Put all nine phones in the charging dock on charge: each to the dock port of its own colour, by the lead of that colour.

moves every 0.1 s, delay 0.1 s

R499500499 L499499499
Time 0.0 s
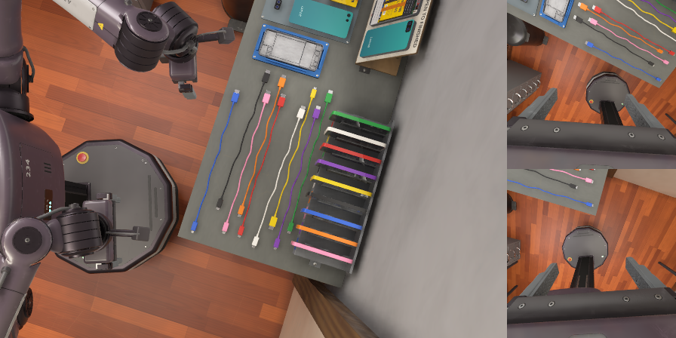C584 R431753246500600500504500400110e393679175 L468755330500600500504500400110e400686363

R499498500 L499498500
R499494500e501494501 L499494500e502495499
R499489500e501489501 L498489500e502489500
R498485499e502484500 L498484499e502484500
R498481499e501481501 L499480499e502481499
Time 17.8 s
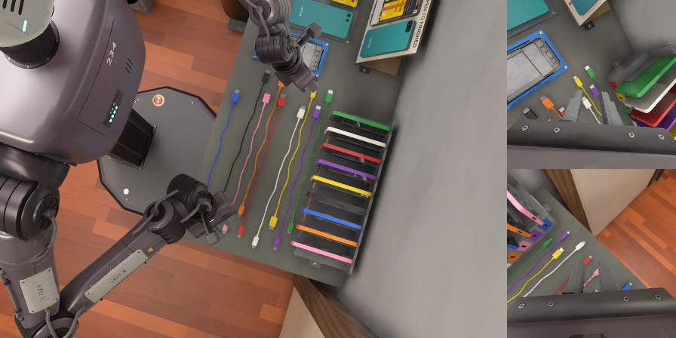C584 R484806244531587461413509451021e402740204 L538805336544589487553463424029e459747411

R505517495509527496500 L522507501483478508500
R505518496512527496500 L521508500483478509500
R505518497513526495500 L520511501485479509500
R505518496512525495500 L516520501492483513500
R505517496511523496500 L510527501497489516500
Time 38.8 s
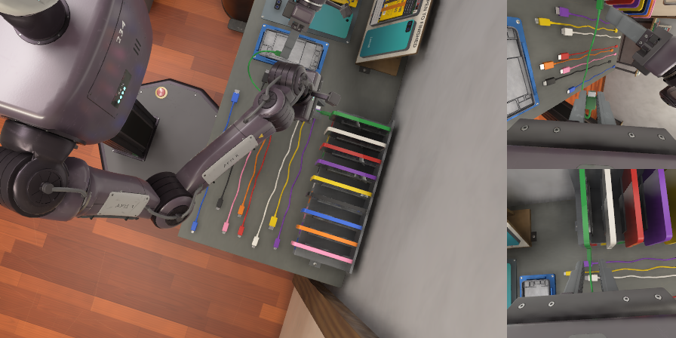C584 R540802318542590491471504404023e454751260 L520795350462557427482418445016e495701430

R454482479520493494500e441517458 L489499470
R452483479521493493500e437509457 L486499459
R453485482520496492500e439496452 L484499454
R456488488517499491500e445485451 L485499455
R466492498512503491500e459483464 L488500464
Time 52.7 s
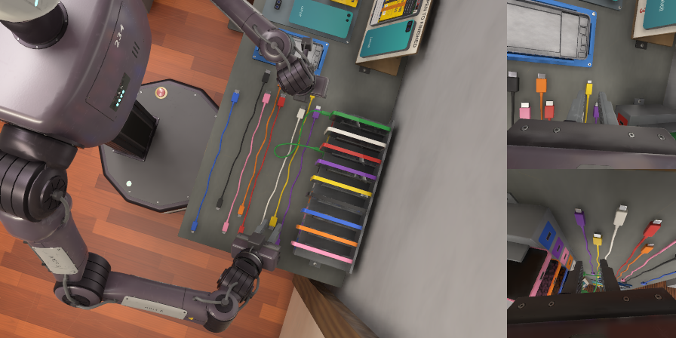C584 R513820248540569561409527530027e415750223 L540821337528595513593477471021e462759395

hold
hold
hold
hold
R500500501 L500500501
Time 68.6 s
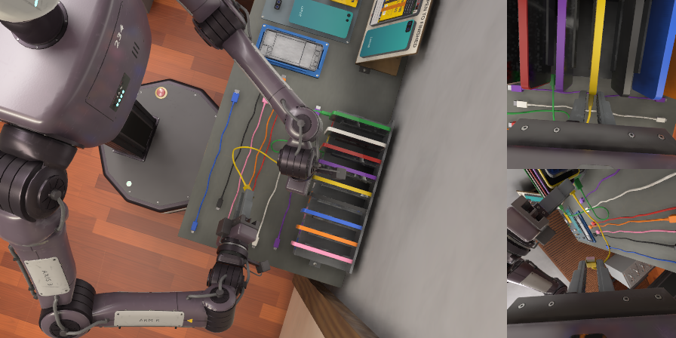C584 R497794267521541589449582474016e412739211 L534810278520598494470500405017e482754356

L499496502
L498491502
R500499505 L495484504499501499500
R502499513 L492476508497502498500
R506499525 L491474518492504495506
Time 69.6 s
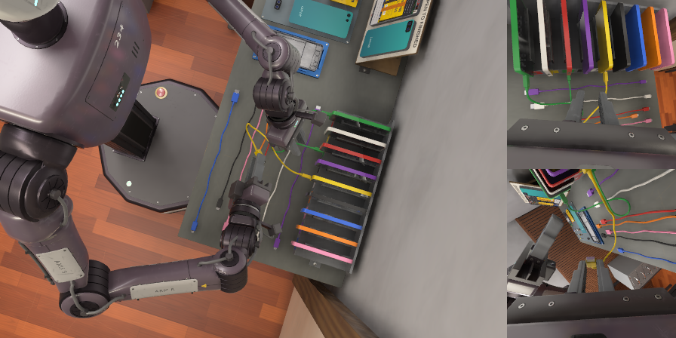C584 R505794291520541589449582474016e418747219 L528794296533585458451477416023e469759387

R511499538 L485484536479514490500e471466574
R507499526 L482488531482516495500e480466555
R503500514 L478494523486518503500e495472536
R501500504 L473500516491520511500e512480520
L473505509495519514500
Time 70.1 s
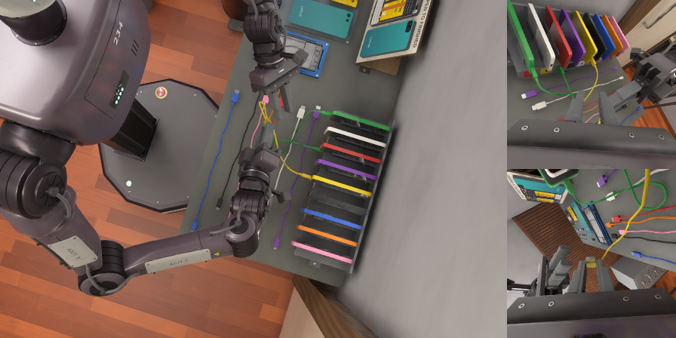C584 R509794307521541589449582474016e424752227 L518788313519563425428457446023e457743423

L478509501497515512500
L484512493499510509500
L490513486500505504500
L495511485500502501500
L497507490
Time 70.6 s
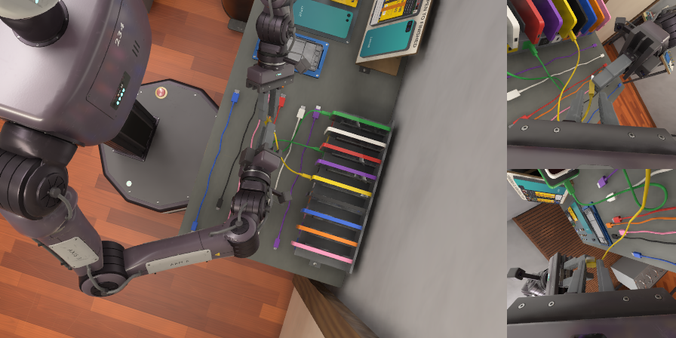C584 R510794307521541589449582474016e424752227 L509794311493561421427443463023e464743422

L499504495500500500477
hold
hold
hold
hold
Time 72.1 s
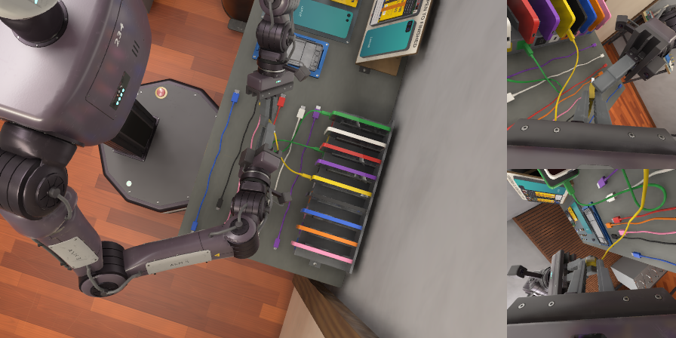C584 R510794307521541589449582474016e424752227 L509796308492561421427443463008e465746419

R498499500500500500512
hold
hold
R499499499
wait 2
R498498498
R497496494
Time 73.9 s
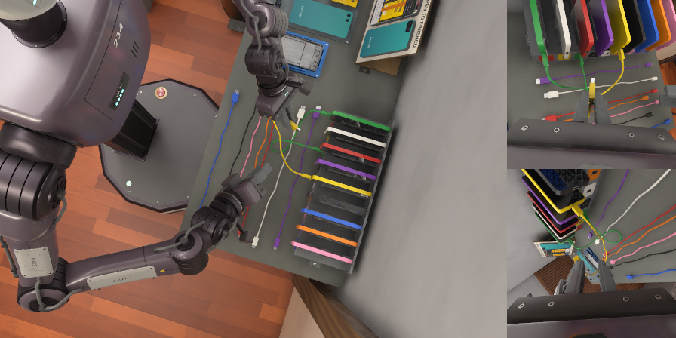C584 R507796280556559558434574489021e396747221 L524801309533583455447477419008e466751411

R498507479492519502500 L518504503506486486500e534486502
R498507478491519503500 L517510504505488487500e532490493
R496509473489521506500 L514520504504490489500e524498484
R494510468488523508500 L510529503503493492500e516503481
R493511466487522511500 L507536500e506508482
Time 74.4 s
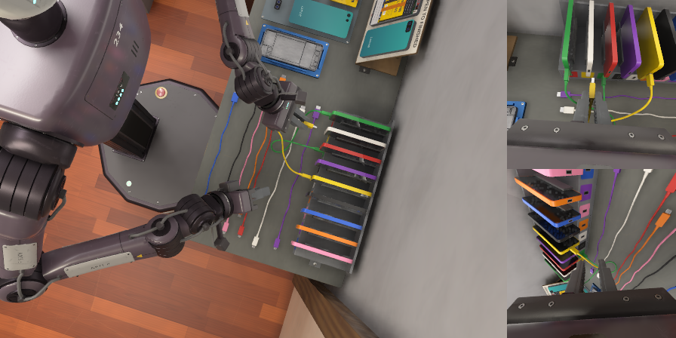C584 R506800267567571521427568503021e386746226 L534807310560576476466498406008e480746409

R492511466487521513500 L505537499500499499500e499509484
R491511465486521513500 L505533499
R491511466486521514500e529502488 L505524499
R491513467487520515500e536502485 L505513498
R492517471490517516500e534506495 L504505499
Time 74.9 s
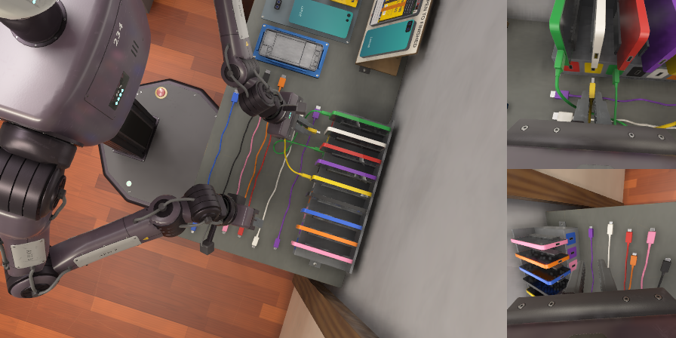C584 R501807247547585477417552522021e392749226 L538825310564574479469500405008e481750401

R494524479494511518500e526516516 L502501500
R496527489498506518500e520521529
R497523498502503515500e515517528
R498515501502501510500e511510520
R499507500501500504500
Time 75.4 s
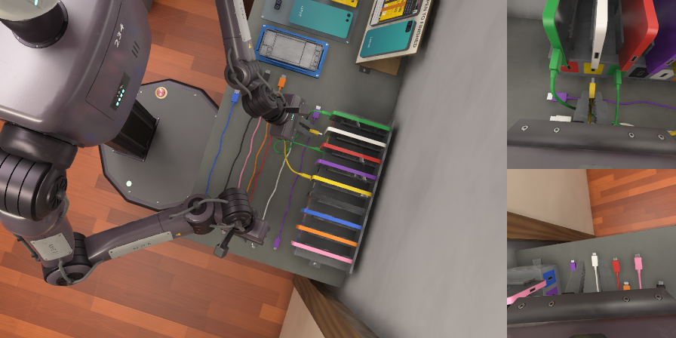C584 R498819238513592464410526534021e405756234 L539827309564574479469500405008e481751400

hold
hold
hold
L501499499
L504499498500500499500
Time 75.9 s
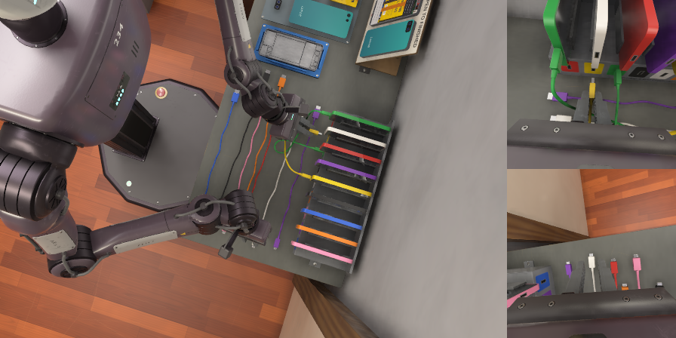C584 R498821238509593465409522535021e406757236 L539827309564574479469500405008e481751400

L508499498
L510499497
L511498496
L512498496
L513498495
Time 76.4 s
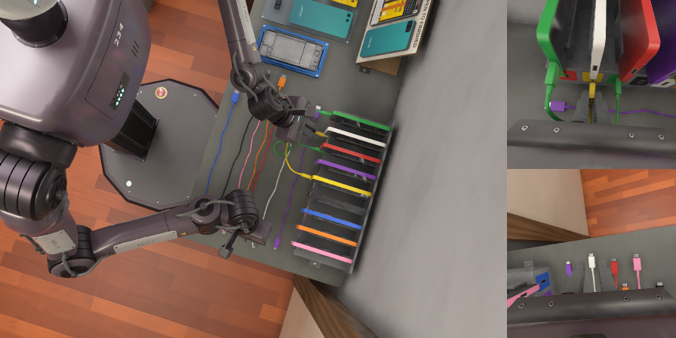C584 R498821238509593465409522535021e406757236 L544827308564574480469500405008e482751397

L519498494
L520499494
L515499495
hold
hold
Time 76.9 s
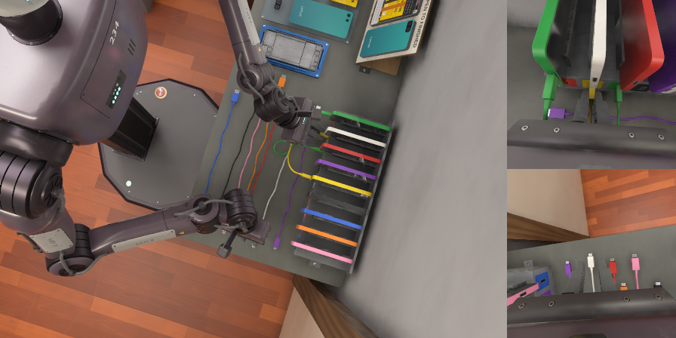C584 R498821238510593464409523534021e406757236 L546827307563575480469501405008e482752395

hold
hold
L509499497
L503499499
L499499500
L497499500499500498500
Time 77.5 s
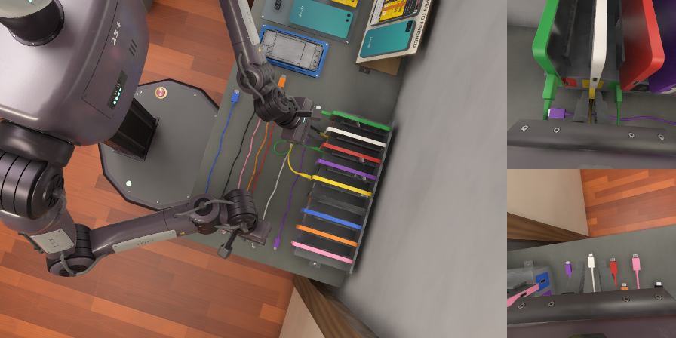C584 R498821238509593465409522535021e406757236 L546827307563575480469501405008e482752396

L496499500
hold
hold
hold
L496498500500500500510
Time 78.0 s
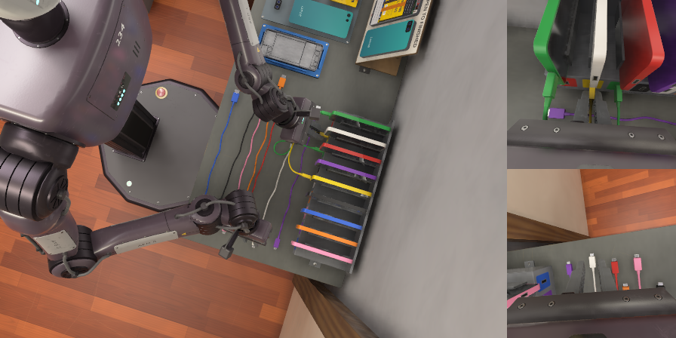C584 R499821238509593465409522535021e406757236 L546827307565574479469500405008e482752396

L496498500500500500509
hold
hold
hold
hold
hold
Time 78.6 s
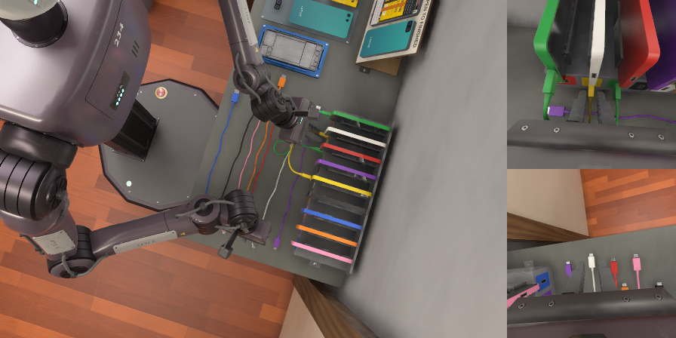C584 R498821238509593465409522535021e406757236 L545826307564574480469500405017e482752397

L497496502
L492489503
L482478506e502493515
L473470508
L471467511498498500500
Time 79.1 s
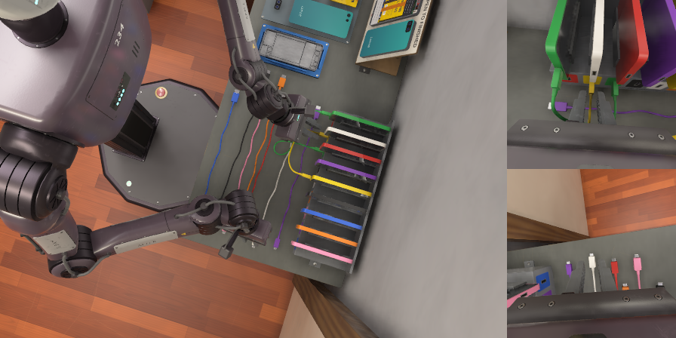C584 R499821238509593465409522535021e406757236 L541821308564574479469500405017e482750400

L473468512496496501512
L482477512492491503500
L493489513487485504500
L501496514483481505500
L504499514481480505500e482501510
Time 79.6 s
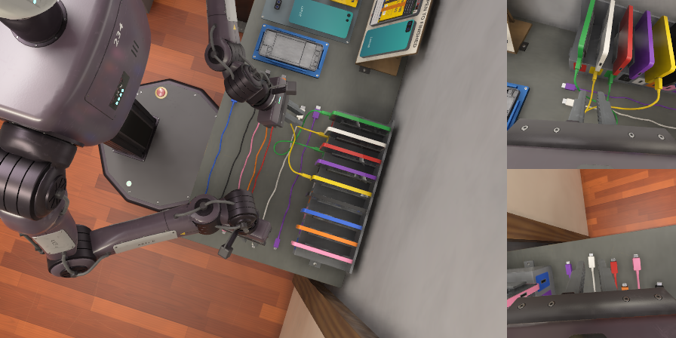C584 R498821238509593465409522535021e406757236 L530808315564574479483487402017e479746411

L504500514481480506500
L504500514482479508500
L503500512483480510500
L503500510483482513500
L502501510483483516500
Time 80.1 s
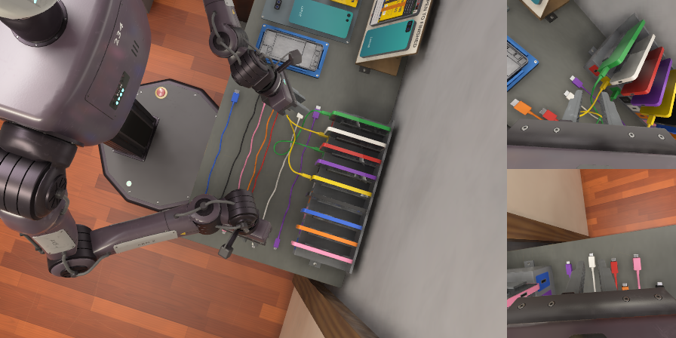C584 R498821238509593465409522535021e406757236 L533808322562576478525455414029e467747416

L501501510484483517500
L501501510484484518500e465520474
L502501510484484519500e470522463
L502502510485484519500e478521453
L501506510487485519500e491518450
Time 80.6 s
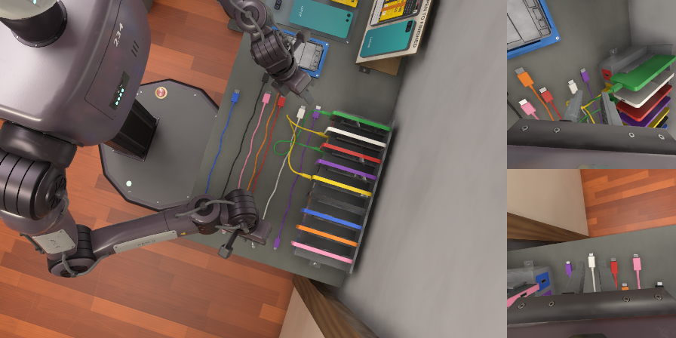C584 R498821238509593465409522535021e406757236 L535809328543585469565448445029e447756406

L500516507493488521500e511515453
L500525504498492521500
L500524501501497517500
L499519501503500512500
L499510501502500506500
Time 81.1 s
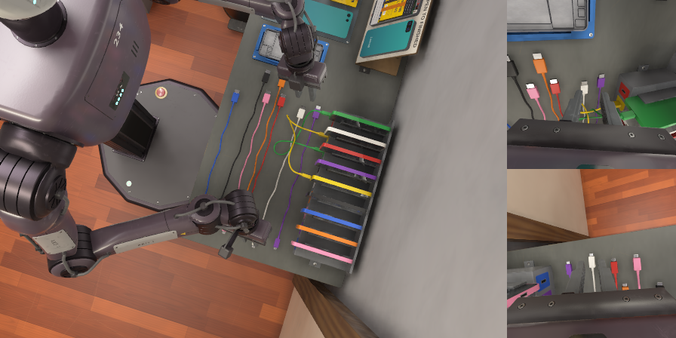C584 R499821238509593465409522535021e406757236 L535818331516593466590472466029e452763383

hold
hold
hold
L500503501502500505500e512500484
L501508500504499510500e521499469
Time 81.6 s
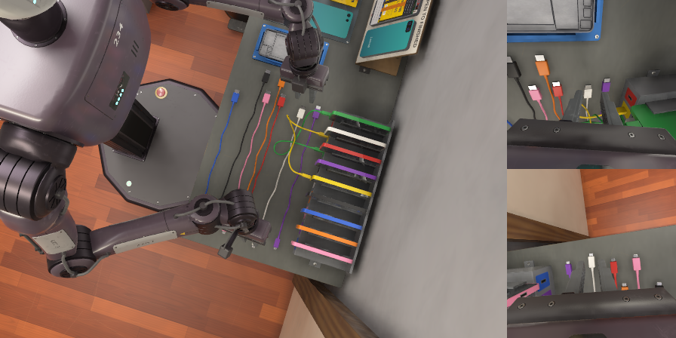C584 R498821238509593465409522535021e406757236 L535821331511594467591477465029e455763381

L500512493504499513500e526497464
L497514488504499514500e525494467
L495515487503500509500e513496483
L494515489502500503500e502499498
L495512495
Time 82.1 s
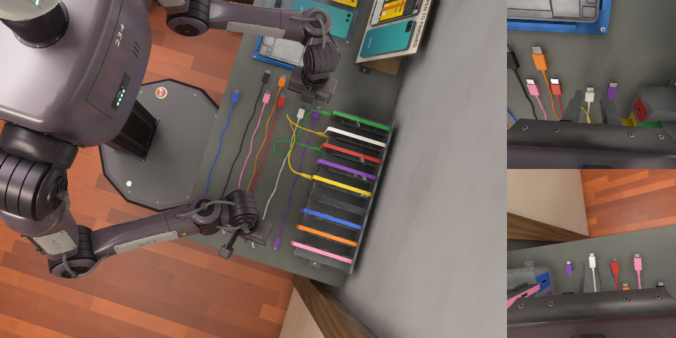C584 R499821237509593465409522535021e406757236 L535828327491596474594499465029e465762366

L498508500
hold
L500501501
hold
L499499500500500500471
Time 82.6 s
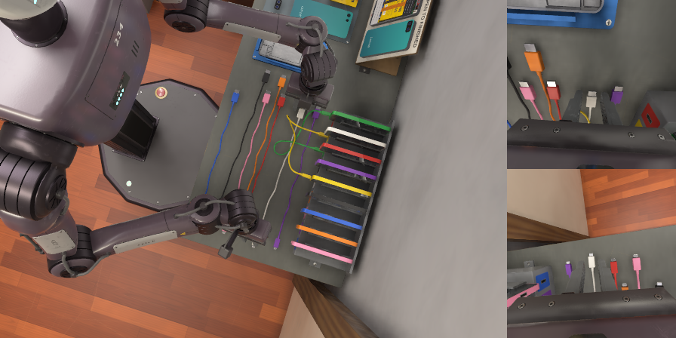C584 R498821238509593465409522535021e406757236 L534832325491596475594500466029e464762368

hold
hold
hold
hold
hold
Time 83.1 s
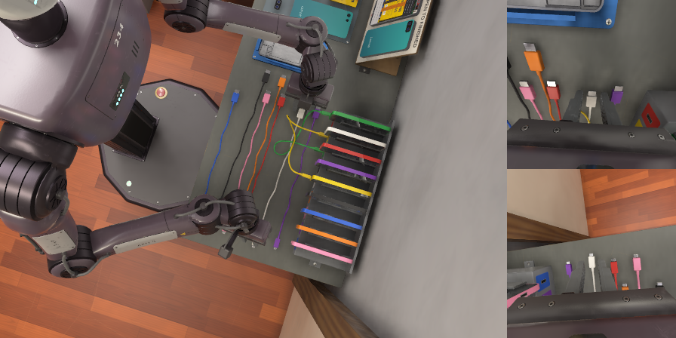C584 R498821238509593465409522535021e406757236 L534832325491596475594500466021e464762368

hold
hold
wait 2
L499495500499500499500
L499491501499500497500
L500489501499499491500
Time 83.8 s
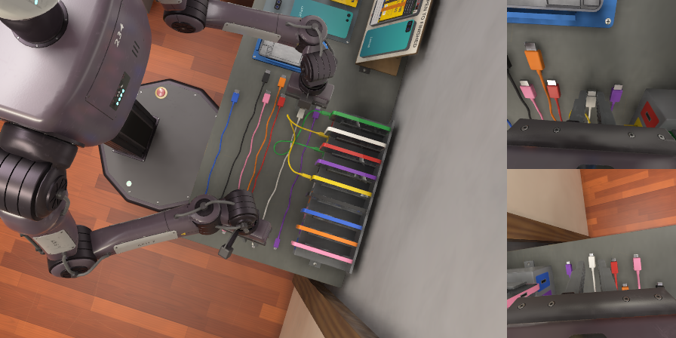C584 R499821238509593465409522535021e406757236 L534831325492596474594498466016e464762367

L500489500497498485500
L500490499495497479500
L500492498494497475500
L500493497494497473500
L500492498494497472500
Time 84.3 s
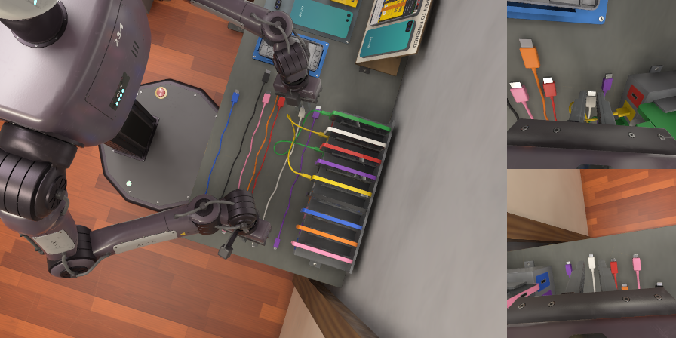C584 R498821238509593465409522535021e406757236 L534826324527591468589464471016e449763386

L500492498494497472500
L500491499494497472500
L500490500494497473500
L499490500494499474500
L496489498493505476500e494495508
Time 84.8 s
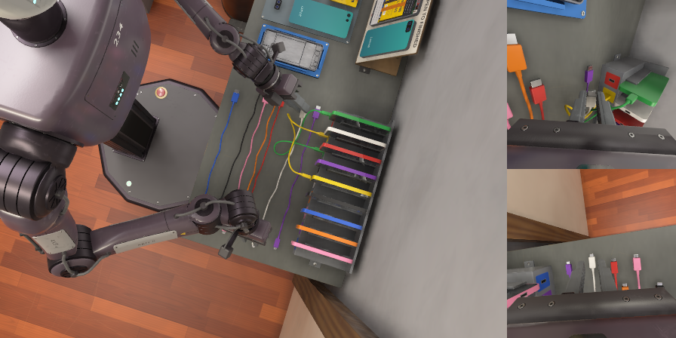C584 R498821238509593465409522535021e406757236 L534821323568561460560422482016e437756404

L493488497491511479500e502493515
L491488496489516482500e509492518
L490488495489519483500e515493518
L490488495490519484500
L489489495491518485500
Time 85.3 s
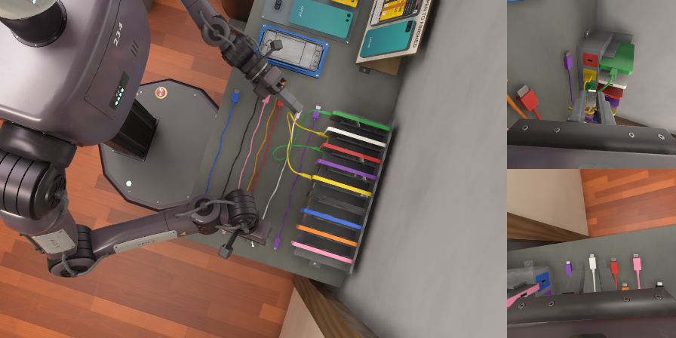C584 R498821238509593465409522535021e406757236 L530815321570525434523403488016e438752411

L491491496493514489500
L493493498496509493500
L496496499498505496500
hold
hold
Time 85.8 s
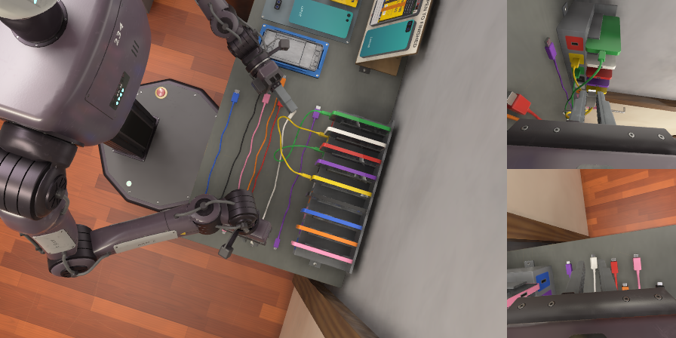C584 R499821238509593465409522535021e406757236 L527812320559509420507400494016e445751415

hold
hold
hold
hold
hold
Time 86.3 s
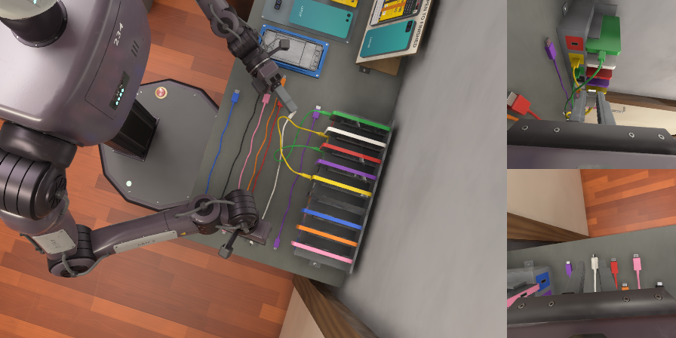C584 R498821238509593464409522535021e406757236 L527812320559509420507400494016e445751414

hold
hold
hold
hold
hold
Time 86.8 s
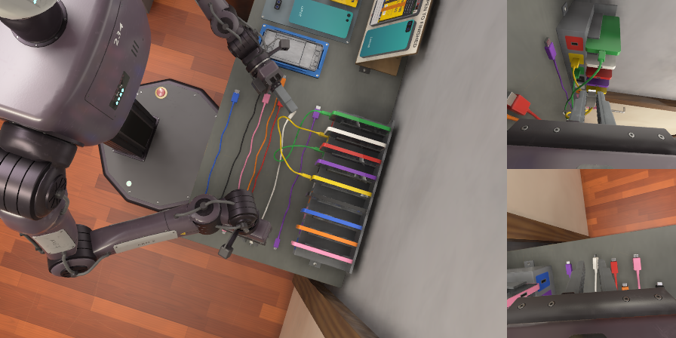C584 R498821238509593465409522535021e406757236 L527812320559509420507400494016e445751414

L499499500
hold
hold
hold
hold
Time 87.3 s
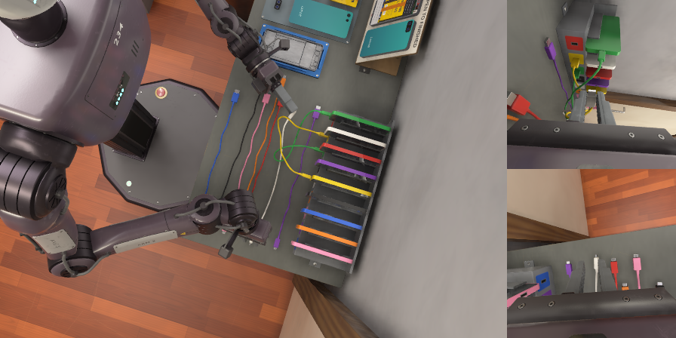C584 R499821238509593465409522535021e406757236 L527812320559509420507400494016e445751414

hold
hold
hold
R499502500501501503500
R500507501502503507500
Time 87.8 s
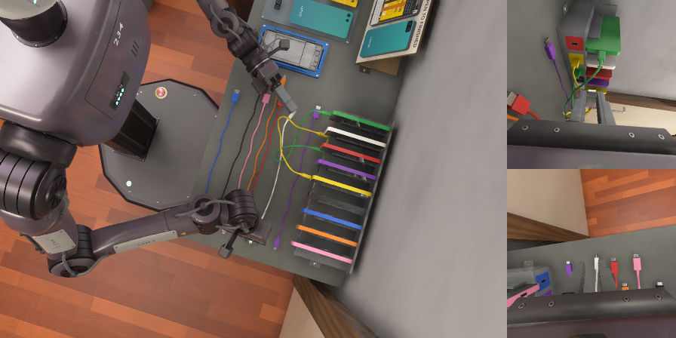C584 R498821238509593465409522535021e406757236 L527812320559509420507400494016e445751414

R501512503504505511500
R500517504505505513500
R499518504504504510500
R499516503502502506500
R499511501501501503500
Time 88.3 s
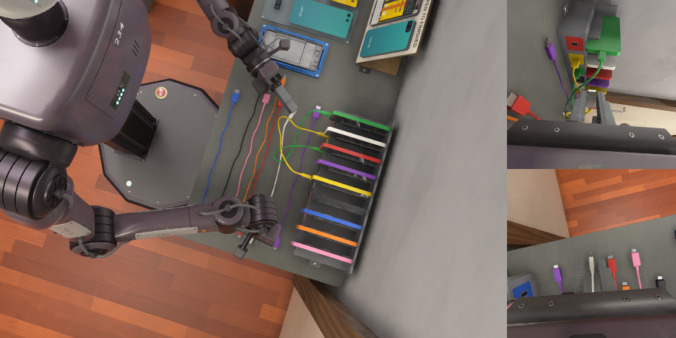C584 R499830239488595471410502543021e416761246 L527812320559509420507400494016e445751414

R499506500
hold
R499500500
R499500500500500500479
hold
hold
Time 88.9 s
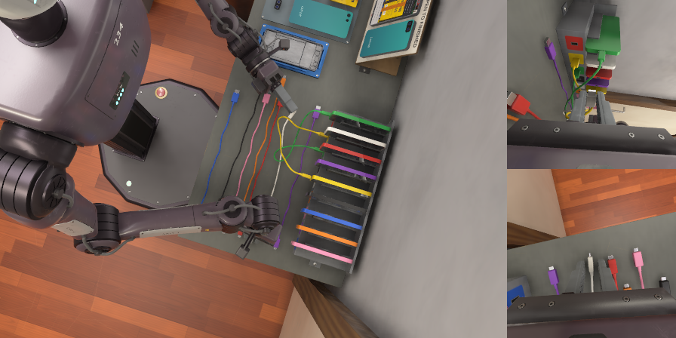C584 R499832239486595472410500543021e418761247 L527812320559509420507400494016e445751415

hold
hold
hold
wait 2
R497494501 L498499501
R494489503 L496499502500500501500
